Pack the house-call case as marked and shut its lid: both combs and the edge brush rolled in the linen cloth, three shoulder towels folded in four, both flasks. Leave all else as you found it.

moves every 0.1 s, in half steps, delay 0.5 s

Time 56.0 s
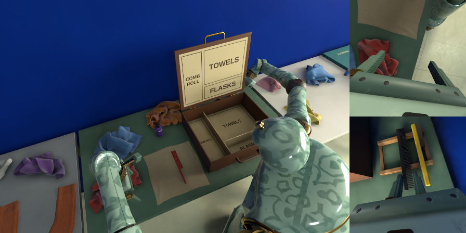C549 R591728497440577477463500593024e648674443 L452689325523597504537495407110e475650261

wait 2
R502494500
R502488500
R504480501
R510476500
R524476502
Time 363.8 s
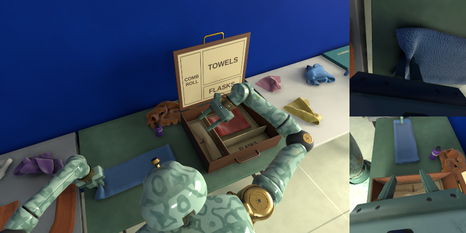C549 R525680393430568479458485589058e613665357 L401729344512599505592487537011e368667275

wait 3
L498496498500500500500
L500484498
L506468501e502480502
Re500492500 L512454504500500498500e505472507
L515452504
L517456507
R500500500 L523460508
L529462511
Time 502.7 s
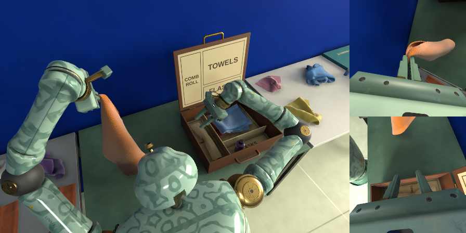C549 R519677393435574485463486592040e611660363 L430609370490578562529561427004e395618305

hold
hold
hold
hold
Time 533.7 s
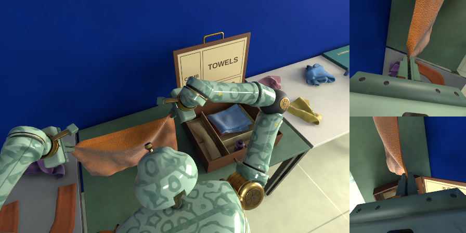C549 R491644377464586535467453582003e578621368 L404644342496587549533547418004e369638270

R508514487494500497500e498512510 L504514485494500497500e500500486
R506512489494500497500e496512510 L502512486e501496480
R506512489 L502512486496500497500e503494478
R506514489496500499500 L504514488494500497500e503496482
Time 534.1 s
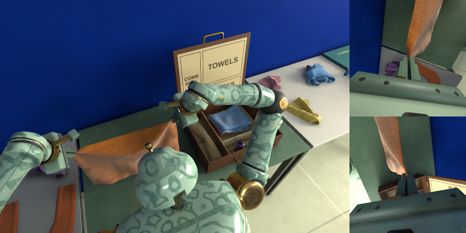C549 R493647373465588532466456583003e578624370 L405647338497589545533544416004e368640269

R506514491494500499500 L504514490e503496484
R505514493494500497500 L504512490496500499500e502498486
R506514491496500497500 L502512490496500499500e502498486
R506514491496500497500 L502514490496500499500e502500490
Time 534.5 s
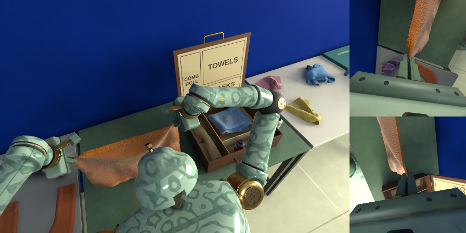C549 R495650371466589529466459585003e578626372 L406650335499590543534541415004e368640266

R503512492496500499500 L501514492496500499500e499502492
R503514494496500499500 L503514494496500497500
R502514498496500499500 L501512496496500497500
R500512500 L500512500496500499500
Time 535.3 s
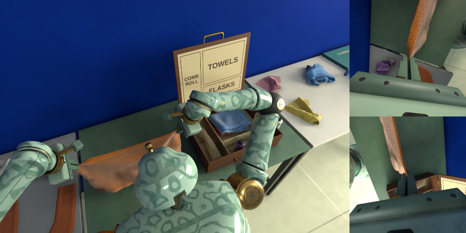C549 R496656368468592524465465587003e579629374 L407656331501593537535535413004e368640260

R493512519496500499500 L493510519498498500500e495508517
R493510519 L493510519498498500500e497506520
R493512521 L493512521498500500500
R490512523498500500500 L490512523498500500500
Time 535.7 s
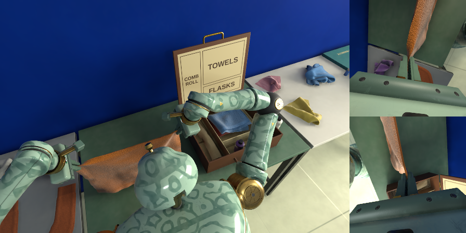C549 R496659369469592523465467587003e579631375 L406659333501593536534533412004e368641262

R491512521 L491512521498500498500
R493512521498500498500 L491512521498500498500
R492512523498500498500 L490512523498500500500
R490512525498500500500 L490512525498500500500
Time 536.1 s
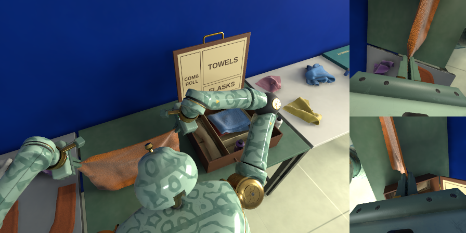C549 R494662373469593521465469588003e578633377 L404662337502594534535531412004e367643265

R490512527498500500500 L490512527498500500500
R489512529498500500500 L490512527498500500500
R489514529496500499500 L490514527498500500500
R490514527 L489514529498500500500
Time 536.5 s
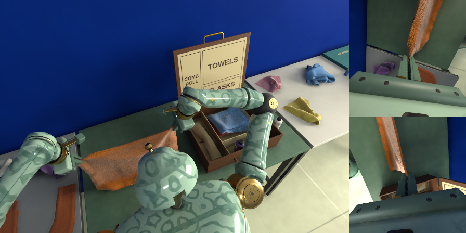C549 R492665378470594519464470589003e577635378 L402665342503594533536530411004e366644269

R488514526498500500500 L489516529496500497500
R487516528498500500500 L487516528
R489516529498500500500 L488518526498500500500
R490518527496500497500 L490518527496500499500
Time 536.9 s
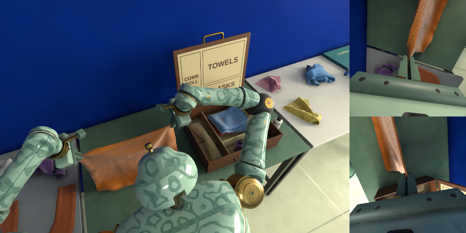C549 R490668384471594518464472589003e575636380 L400668348503595531535528411004e366645273

R490518527496500497500 L489518529
R489522529496500499500 L489520529496500497500
R489522529496500499500 L490522527496500497500
R489522529496500499500 L489524529496500499500
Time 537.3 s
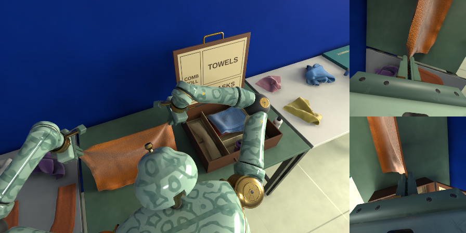C549 R487671391471595515464474590003e573639382 L397671354504596529536525410004e366646278

R487524528496500497500 L487524528496500499500
R487524528496500497500 L487524528
R489522529496502499500 L490524527496498497500
R490524527496500499500 L490524527
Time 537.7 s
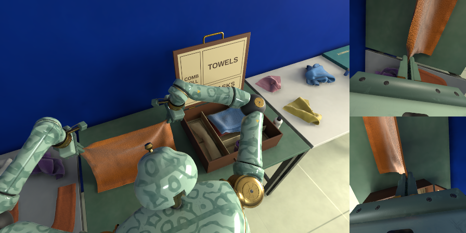C549 R485676397472595513463478590003e570641384 L395676361506596526536522409004e367647283

R490524527 L492522527496500499500
R490524527498500500500 L490524527
R490522527498502500500 L488524526498500500500
R490524527 L490524527
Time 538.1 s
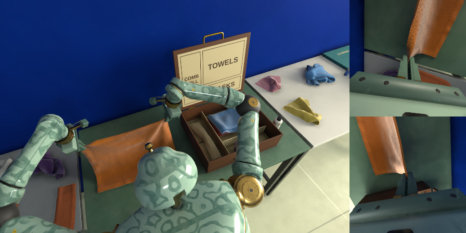C549 R482681403474596509463481591003e566644386 L392682367506597523536519409004e367649288

R490524527498500500500 L490524527498500500500
R490526527 L490526527
R490526527498500500500 L490526525498500500500
R490524525 L490524525e507506517
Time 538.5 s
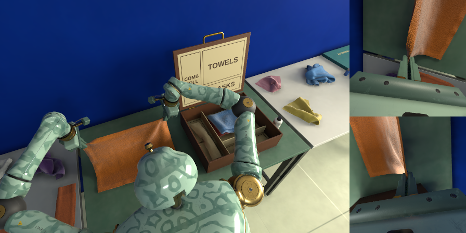C549 R480687410475596507463483591003e563646387 L390687373507598520537516408004e368651294

R493520519 L493520519
R494514513500500500500 L496514514500500500500
R497506506 L497506506
hold
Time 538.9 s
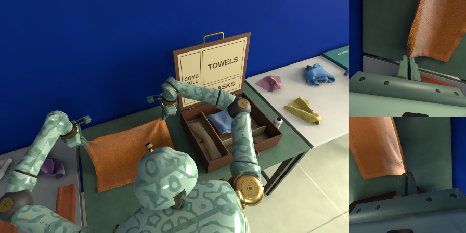C549 R477693416475597506463485592003e559650389 L387693379508598519536515408004e370653299

hold
hold
hold
hold
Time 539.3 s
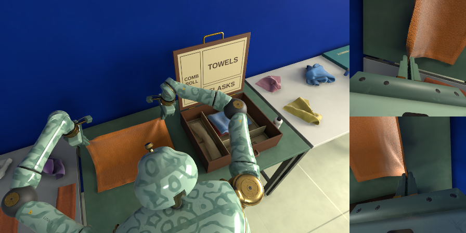C549 R475697420475597505463486592003e556652390 L386697383508598518537514408004e371655303

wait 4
R503504492 L503502494
R507508483 L504508490
R510512473 L504512485
R514514466498500498500 L507514479
R514514464 L510512473
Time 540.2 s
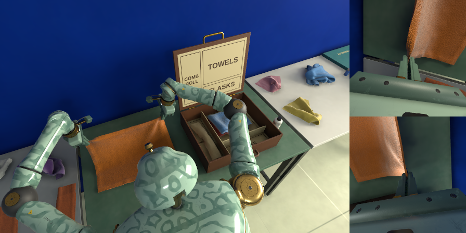C549 R475697420475597505463486592003e556652390 L386697383508598518536514408004e371655303

R514512464 L511512471
R514508464 L511510471
R516506462 L511508469
R516506462502500502500 L512504465500500500500
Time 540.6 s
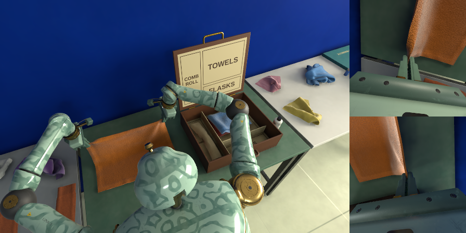C549 R477699416475597505463485592003e558653390 L386699381508598518536514408004e370656301

R515504460 L514502462502500500500
R514502462502500500500 L515500460502500500500
R514504462502500500500 L515502460502500500500
R516506462502500500500 L514506462504500501500
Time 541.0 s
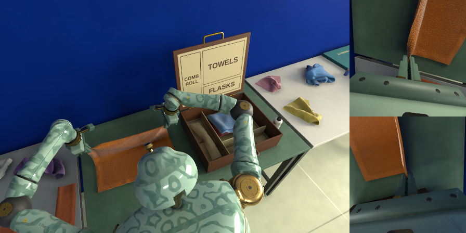C549 R480702408476597505463486592003e563654389 L389702375508598519536514408004e368658296

R516508464504498501500 L514508464
R514512464 L514512462502500498500
R514516464502500502500 L512516463504502499500
R514518466504500503500 L512518465504502499500
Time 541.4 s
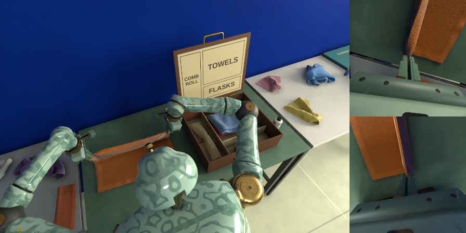C549 R483703400475596507463483592003e568655389 L392703367507598520537516408004e365658289

R513518468504500501500 L511518467504500499500
R513520470504500501500 L511520467504500499500
R513520472 L511522469504500499500
R513522472504500501500 L510520473504500499500
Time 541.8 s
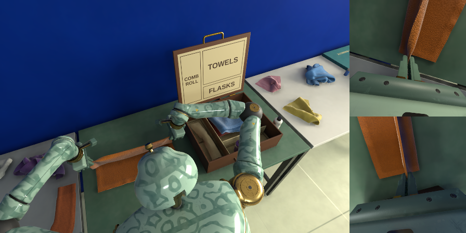C549 R486705392474596510463481591003e572656388 L394705359507597523537519409004e363660282

R510522473504500501500 L510522473504502499500
R510522475504500503500 L508522475504502499500
R510524477 L508522477504500499500
R509524479504500501500 L509522479504500499500
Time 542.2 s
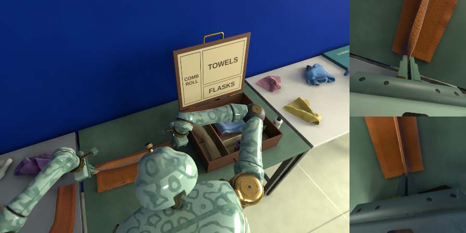C549 R489709385472595513463477590003e575658387 L397710352508596527536522409004e362664274

R509522483504500501500 L507522481504500499500
R506520485504500501500 L507522483504502501500
R506522485 L506520487
R506520489502500502500 L504520488502500500500
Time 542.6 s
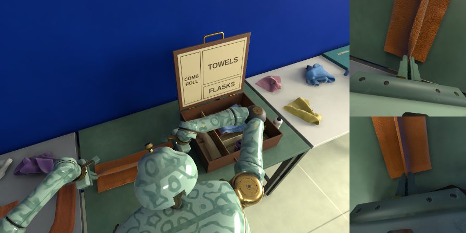C549 R491714380471595515464475590003e577661387 L399715347509595530536525410004e361667267

R504518490502500502500 L502518490
R503514492502500500500 L503514492502500500500
R503510494 L503510494
R502504498502500500500 L500504498502500500500
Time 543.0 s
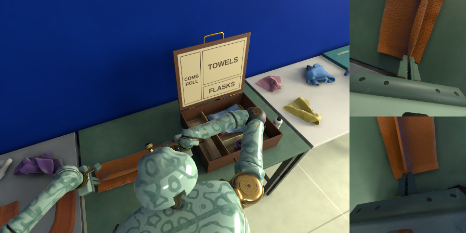C549 R492719376471594517464472589003e578663387 L401719343510594533535528411004e361669262

R500500500
hold
L500500498
hold
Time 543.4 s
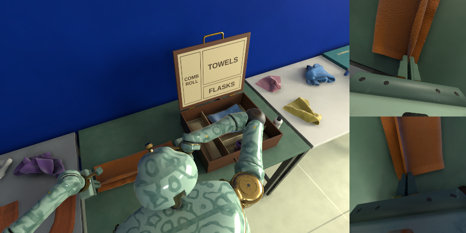C549 R493723375470594518464471589003e578665387 L401723342510594534535528411004e362670260

R502500498 L500500498
R503502496 L501502496
R503506494 L503506494
R501508494 L503508494
R501506496 L501506496
R503504496 L501504496
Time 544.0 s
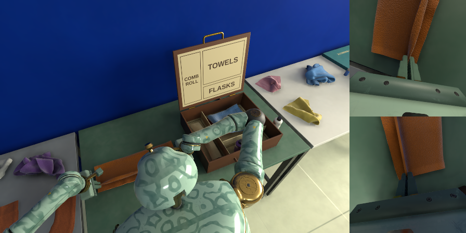C549 R493724375470594519464471589003e578666388 L401724342510593534535529411004e362671259

R503502496
hold
hold
R500500500500500500517 L500500500500500502516
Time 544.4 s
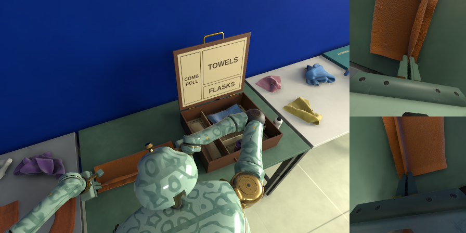C549 R493725374470594519464471589003e578667388 L402725341510593534535529411004e362671259

hold
hold
L500498498
hold
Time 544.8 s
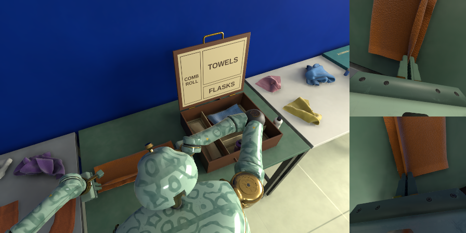C549 R494726373470594519464471589003e578667388 L402726340510593534535529411004e362671258

hold
hold
hold
hold
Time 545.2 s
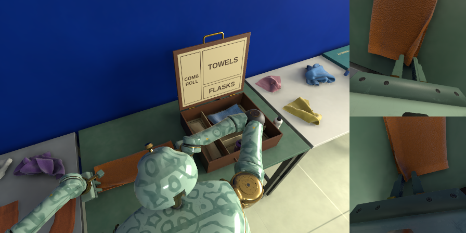C549 R494726373470594519464471589020e578667388 L402726340509594534535529411020e362671259

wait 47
R503498492 L503498494
R506498487 L506498489
R507498483 L507498483
R507498483 L507496479
R504498488 L507496481
L506496485
L506496491
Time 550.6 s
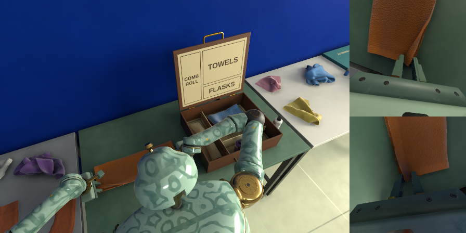C549 R494726372470594519464471589020e578667388 L402726340509594534535529411020e362671258

hold
hold
hold
R500498498500500500503 L500500500500500500507
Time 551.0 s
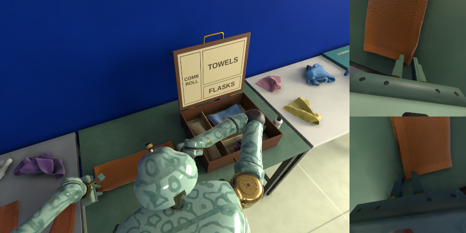C549 R495725370470593519464471589020e578667388 L403725336509594534535529411020e362671255

L500498500
hold
R500498500
R500496500500500500506 L500496498500500500515
R500490502 L500494498
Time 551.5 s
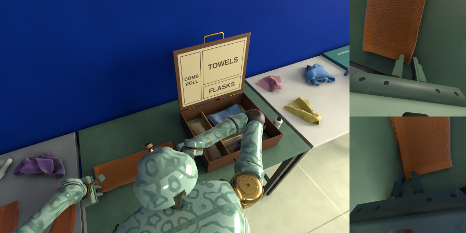C549 R495725370470594519464471589020e578667388 L404725335509594534535529411020e362671254

R499482504498500500500 L500486500498496498504
R499472508492500499500e507480495 L500478502493488495500
R498458514488500498500 L497466504487482494500
R497440520486500498500 L494450509485478492500
R496430524486498498500 L494446513483476491500
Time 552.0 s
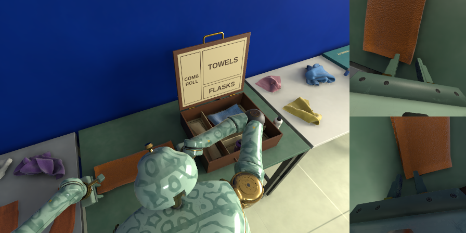C549 R495725370470594519464471589029e578667388 L404724335509594534535529411042e362671254

R499430522486498498500 L494452515483476491500e497474542
R501440520488500500503 L494466515485474492500e499474534
R503456519491498505500 L494482515489472492500
R503468517492498509500 L494496513491470494500
